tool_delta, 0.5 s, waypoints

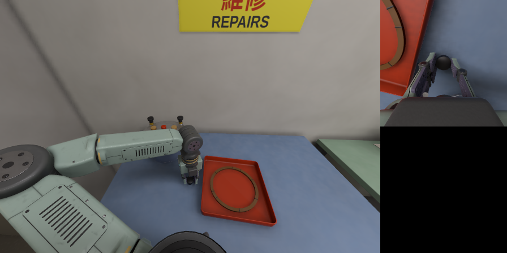R -1 529 302, 0 100 0, -96 0 -26, 32. Base. Camera 560, 0 61 79, 100 0 0

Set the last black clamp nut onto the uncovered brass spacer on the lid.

R494507359500501439490 B500500500
